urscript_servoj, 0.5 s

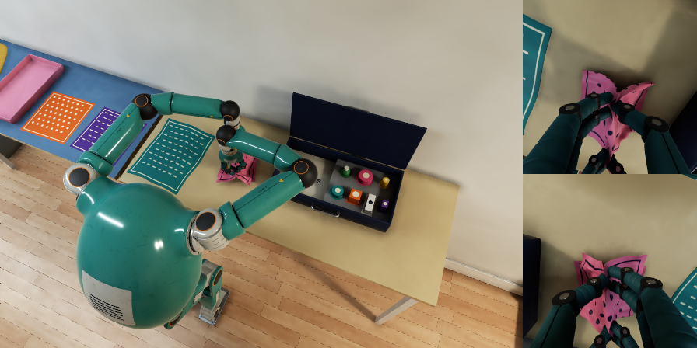R joints 114 69 -77 127 -82 84 154, 403 -141 82, 1 0 -100, -33 94 0, 0, tips 0 -8 145, 12 5 146, -12 3 148. L joints 126 22 -84 71 -79 85 5, 505 -106 80, 1 0 -100, 33 -95 0, 0, tips 0 10 146, 12 -3 147, -12 -4 147. Torso joints 383. Base. Camera -221 -570 1329, 45 22 -87, 38 -93 -4
servoj([1.9844, 1.2094, -1.3441, 2.2195, -1.4343, 1.4711, 2.6845]) # right
rq_move(255) # right
set_thumb([0.000, -0.008, 0.145]) # right
set_index([0.012, 0.005, 0.146]) # right
set_middle([-0.012, 0.003, 0.148]) # right
servoj([2.1923, 0.3836, -1.4627, 1.2478, -1.3786, 1.4764, 0.0821]) # left
rq_move(255) # left
set_thumb([0.000, 0.010, 0.146]) # left
set_index([0.012, -0.003, 0.147]) # left
set_middle([-0.012, -0.004, 0.147]) # left
set_torso([0.383])
set_base([0.000, 0.000, 0.0000])

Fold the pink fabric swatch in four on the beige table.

servoj([1.9918, 1.3330, -1.2886, 2.3036, -1.3631, 1.5014, 2.2699]) # right
set_thumb([0.000, 0.014, 0.133]) # right
set_index([0.012, -0.011, 0.138]) # right
set_middle([-0.012, -0.016, 0.137]) # right
servoj([2.2440, 0.4531, -1.4563, 1.4378, -1.3309, 1.4783, 0.5927]) # left
set_thumb([0.000, -0.013, 0.133]) # left
set_index([0.012, 0.013, 0.137]) # left
set_middle([-0.012, 0.013, 0.138]) # left
set_torso([0.385])
set_base([0.000, 0.000, 0.0001])
